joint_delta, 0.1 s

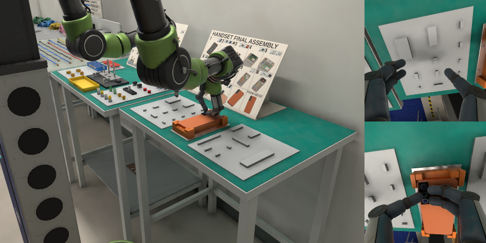R joints -19 11 74 45 -74 101, 505 19 34, -1 10 -100, -1 -100 -10, 8, tips 0 -13 129, 12 13 132, -12 13 131. L joints 8 6 90 39 -110 76, 483 212 79, 0 -1 -100, -26 -96 1, 78, tips 0 48 145, 12 -47 147, -12 -47 146. Torso joints 735. Base. Camera -229 -817 527, 54 73 -43, 80 -60 -2

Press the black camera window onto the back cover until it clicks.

R501500496501502496492t500504498i500498499m500497498 L500500500500500500499t500499500i500500500m500500500 B500500500
